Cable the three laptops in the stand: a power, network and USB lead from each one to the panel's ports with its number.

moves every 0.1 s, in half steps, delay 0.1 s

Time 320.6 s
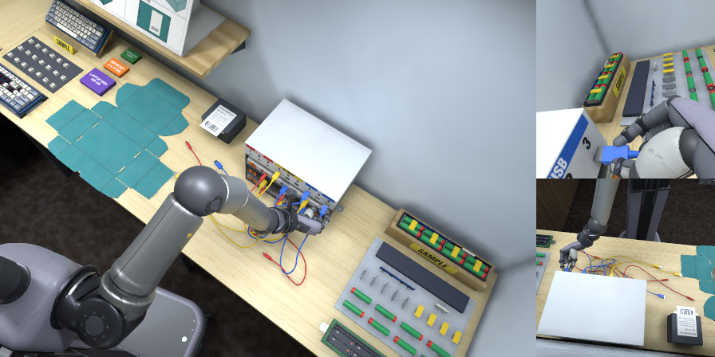C563 R552735344554544572572520434001t504530602i513550605m505538553r492536547e478648317

R498496508495498497500t511527488i506469484
R497496505491496495500
R496496503489496494500
R496496503489496494500
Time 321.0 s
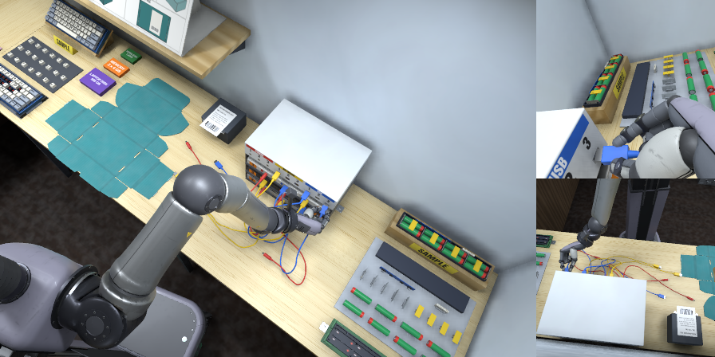C563 R552735344554545571573518434001t504530603i514550606m505538553r492536547e477648318

R495496502489496494500e484506516
hold
hold
hold
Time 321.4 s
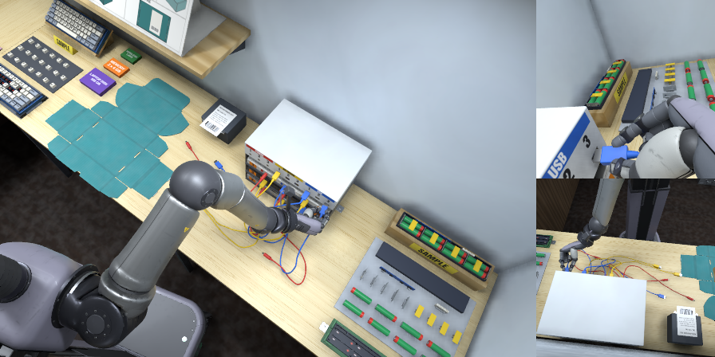C563 R551735344554547570575512435001t504530603i514549606m505538553r492536547e475649320

hold
R499498502496498498500t511526490i504473486
R497498501493498496500t511522492i504477489
R497496501491498495500t511520494i503480491
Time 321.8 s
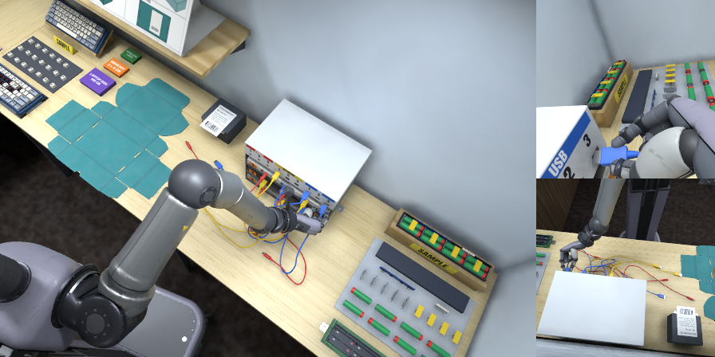C563 R551735344554548570575511435001t503529603i514548606m505538553r492536547e474649321

R496496503489498494500t510518494i502482492
R497498501t510517495i503483493
Rt510516496i502484494
Rt509514496i498486494
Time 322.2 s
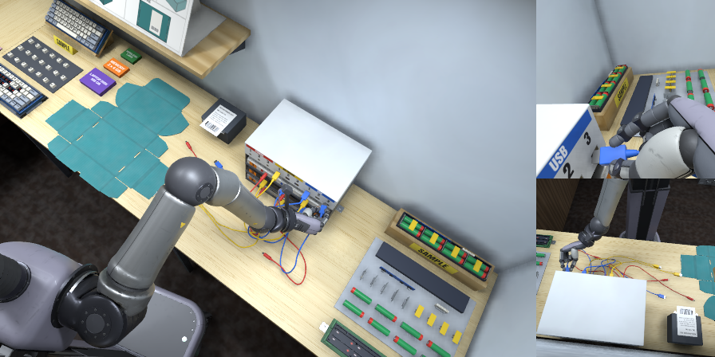C563 R551735344554550568576506435001t504529603i518547606m505538553r492536547e473650322

hold
Rt509514496
R499498502i500487495
hold
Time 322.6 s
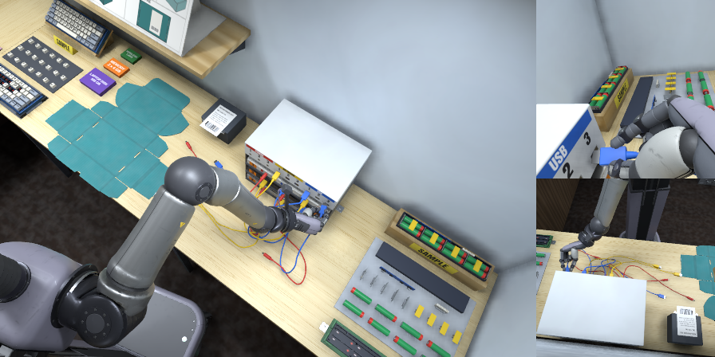C563 R551735344554550568576505435002t504528604i515548606m505538553r492536547e473650322

Rt505507498
Ri501495498
Rt503499502i499502502m500499509r500498508
Rt503500502
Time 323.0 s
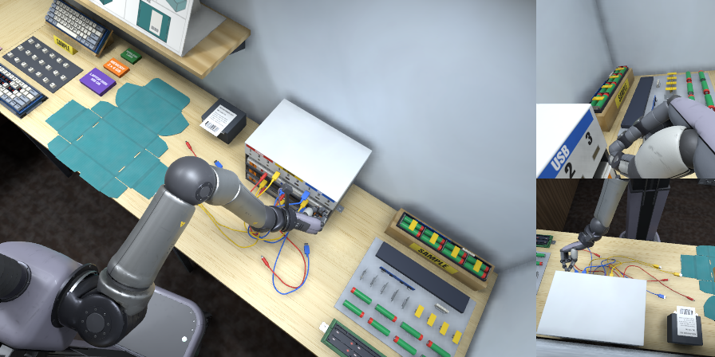C563 R551735344554550568576505435000t509534603i515541603m505538553r492536547e473650323

Rt503501501i500501501m500499508
Rt503503500
Rt502505499i501496499
Rm500500498r500500498
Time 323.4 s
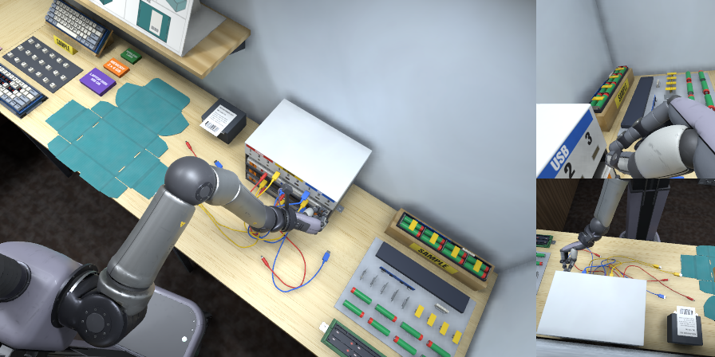C563 R551735344554550568576505435000t511533604i514543605m505537562r492534555e473650323

Rm500500497
R495498479t502500499i500499499m500500498
R493498455t502493500i499508500m500500501r500500501
R492498427t501487500i498515500m500500502r500500502
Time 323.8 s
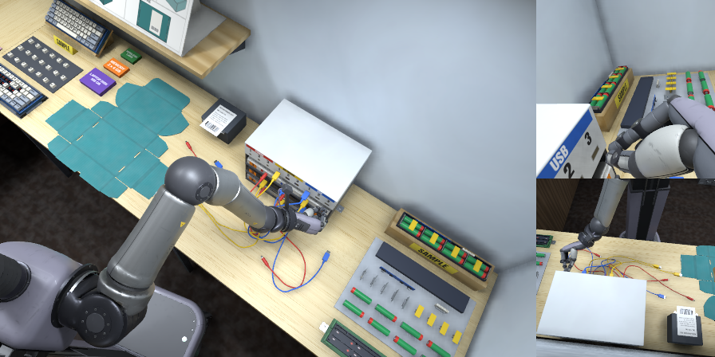C563 R551735344554550568576505435000t511534604i515543605m505537560r492534553e473650322

R490498410t501487500i498515500m500500502
R489498412
R489498425
R491498450i500502500
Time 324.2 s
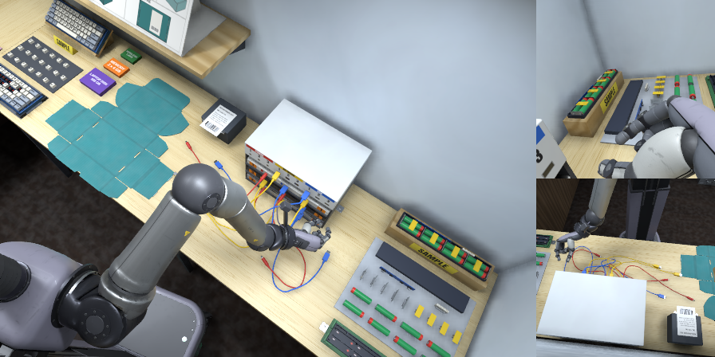C563 R550735331554550567576505435013t513522604i513557605m505537562r492534555e478647316

R494498474
hold
hold
hold
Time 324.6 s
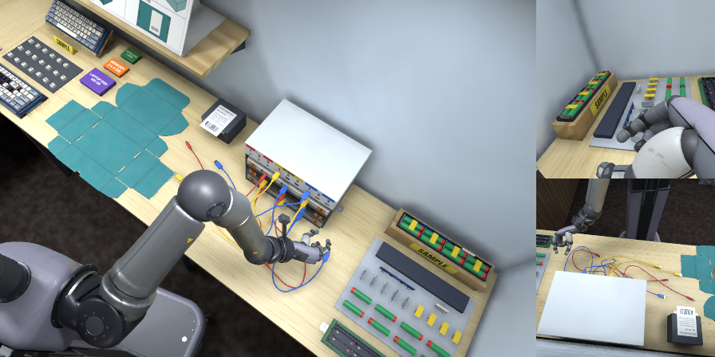C563 R549735324554550568576505435015t513520604i513559605m505537562r492534555e480646313

hold
R500502496497500501500
R504508489495498502500e519500483
R511518481490494506500e538500459
R515528472486490508500e556502435
R515538465484486509500e567506416
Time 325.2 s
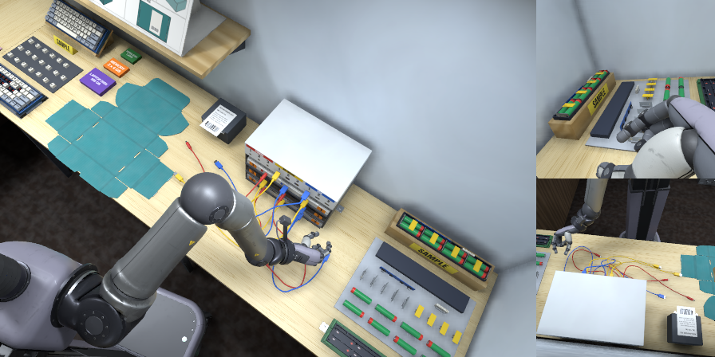C563 R550736323553552567576504436015t513520604i513559605m505537562r492534555e483646311

R512546461481484510500e572514398
R508554461479480509500e573524387
R504558463480478507500e568534380
R497560469483478506500e559544384
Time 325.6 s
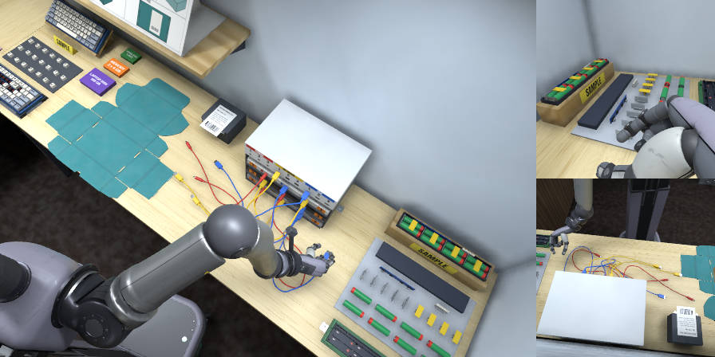C563 R552744317544562565582503442015t513520604i513559605m505537562r492534555e494648296

R493556476485478506500e546548395
R489550483488482505500e535546412
R488538489492486502500e523540433
R489524494495490502500e514530458
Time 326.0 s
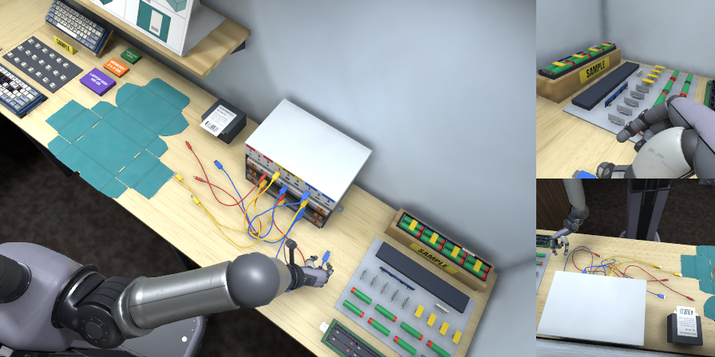C563 R552753312534569564588501452015t513520604i513559605m505537562r492534555e503655278

hold
R496504500
hold
hold
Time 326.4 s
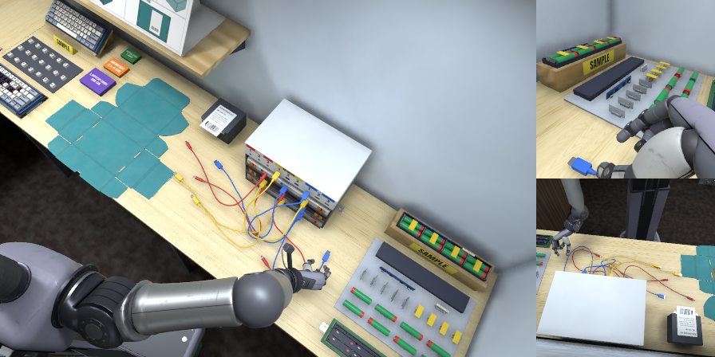C563 R550758311530571563590500457015t513520604i513559605m505537562r492534555e504658273

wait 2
R504516509500502500500
R508536518500504500500
R513556526500506500500
R516566529500508500500
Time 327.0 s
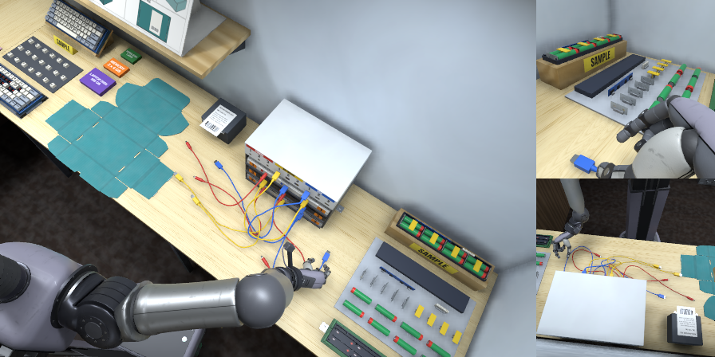C563 R551761313531571563590500456015t513520604i513559605m505537562r492534555e505661273

R515562527500508500500
R513552521500508500500
R507532513
hold
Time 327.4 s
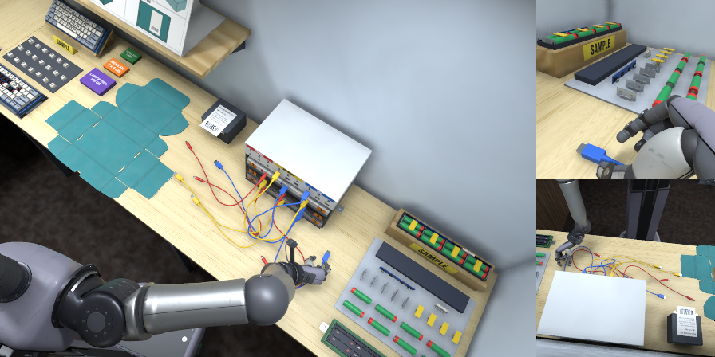C563 R554772317534571561587500452015t513520604i513559605m505537562r492534555e508673275

hold
hold
R499498502
hold
hold
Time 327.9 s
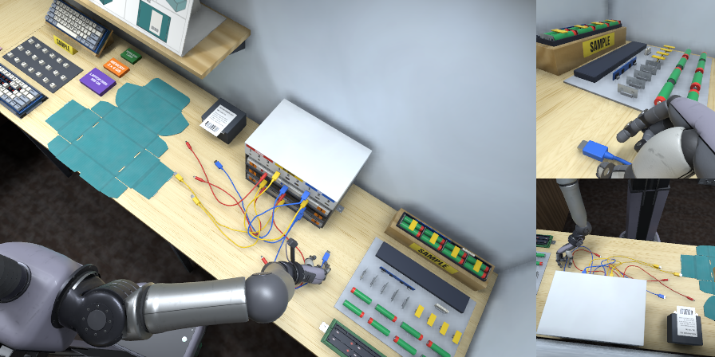C563 R555773318534571561587500451015t513520604i513559605m505537562r492534555e508675276

R511506509
R524514515
R529520518
R523520517
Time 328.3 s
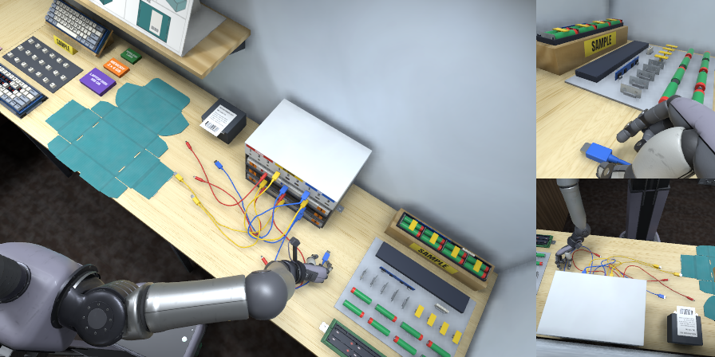C563 R557774319534571561587500451015t513520604i513559605m505537562r492534555e508676278

R513520509500498500500
R504518505
R502518501
R499516502
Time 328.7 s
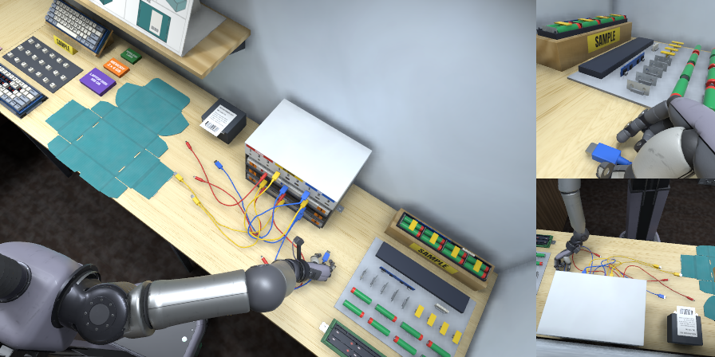C563 R559778321533571562588501452015t513520604i513559605m505537562r492534555e507680281

R498512499
hold
hold
hold
Rt499504500i499497500
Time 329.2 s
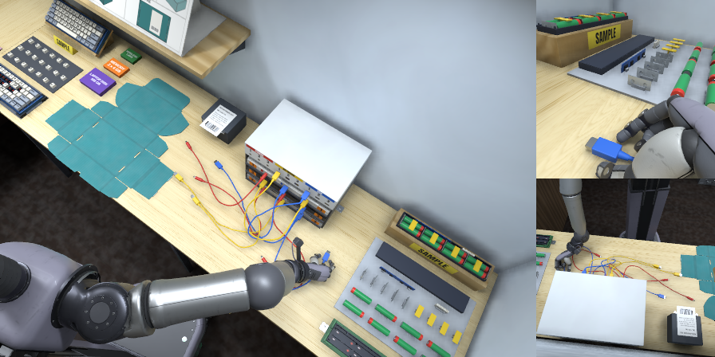C563 R560780321533571562588501452015t513520604i513559605m505537562r492534555e507682283

Ri499496500
Ri500496500
Rt500504500i500495500
Ri500494500
Rt499504500
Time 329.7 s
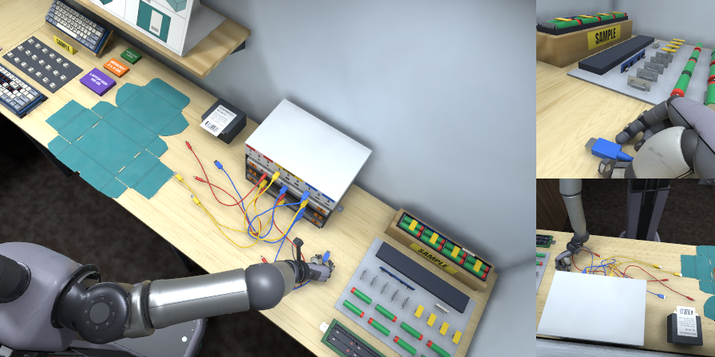C563 R560780321534571562588500452010t513523604i513556605m505537562r492534555e507682282

Rt499504500i500493500
Rt500504500i501493499
Rt500501500i500496499
Rt501508497i502489496m500500499r500500499
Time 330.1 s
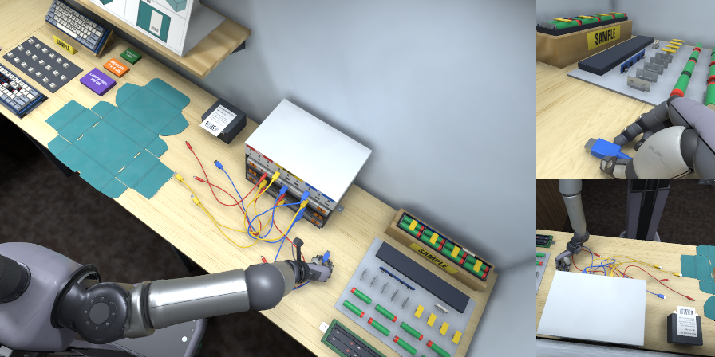C563 R560780321534571562588500452005t513527605i513552606m505537562r492534555e507682282

Rt501517494i503482493m500500497r500500497
Rt502523491i504477490
R499500502m500500497
Rm500500497r500500498
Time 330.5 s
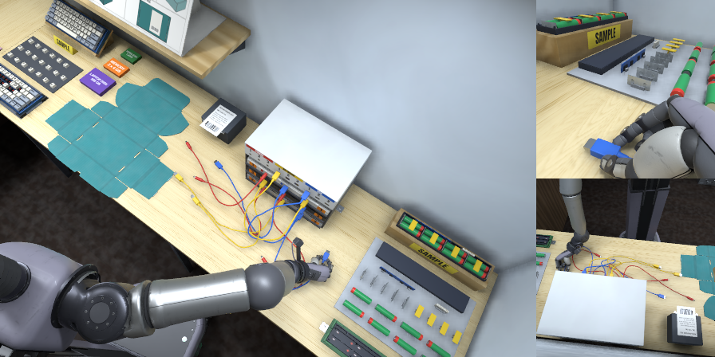C563 R559780321533571562588501452004t513527604i514550605m505537560r492534553e507682282

Rr500500498
R499492502m500500497r500500498
R499484502
R499470502t502519493i503481492m500500498r500500498
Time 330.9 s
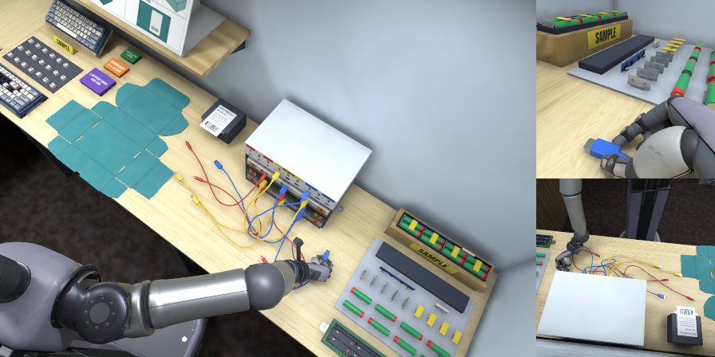C563 R559780321533571562588501452003t513528604i514550605m505537557r492534551e507682282

R496458503t501512496i501488496m500500498
R488440509499502497500t501510497i501490497m500500498r500501498
R479424521499504497500m500500498
R468406533500508500500m500501498r500501499
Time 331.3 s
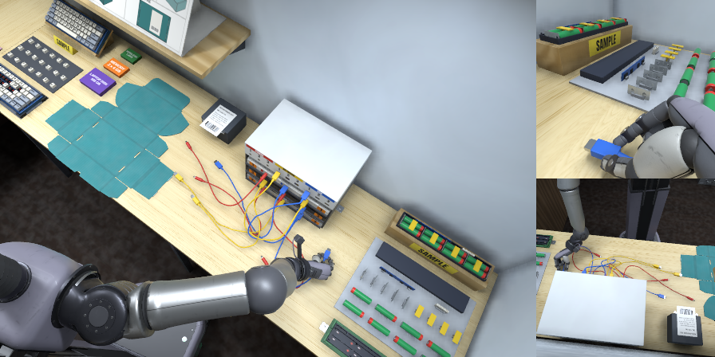C563 R559774322534571561588500452004t513527604i513551606m505537554r492534549e507677280

R462392541500508500500t501511497i502488496r500501499
R457384545500510500500t501513496i502485495
R457382545500510500500t502516494i503483493
R459386546500510500500t502518493i503481492
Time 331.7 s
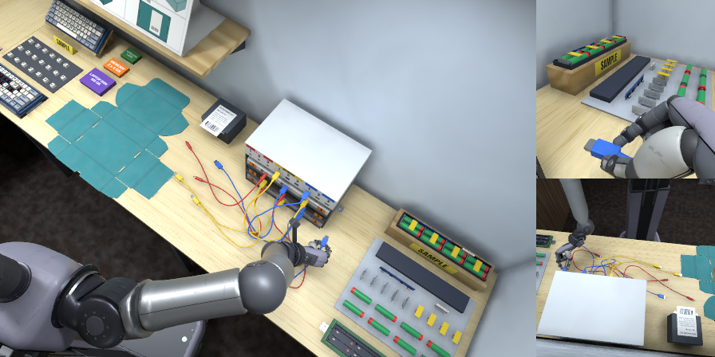C563 R554757328536571560585500448004t513527604i513551606m505538553r492536547e505663279

R461392545500508500500t502520492i504480491
R469406540498506499500t502518493i503483493
R475426532500506500500t501512496i502489496r500501499
R484452521500504500500t501510497i502490497
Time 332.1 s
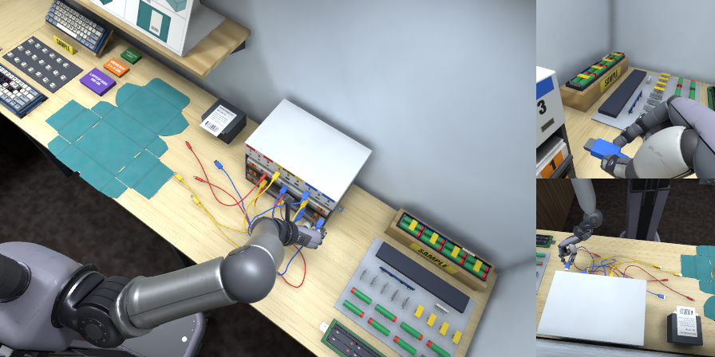C563 R548739335539571558583500444004t513527604i513550605m505538552r492536547e499649282

hold
hold
hold
hold
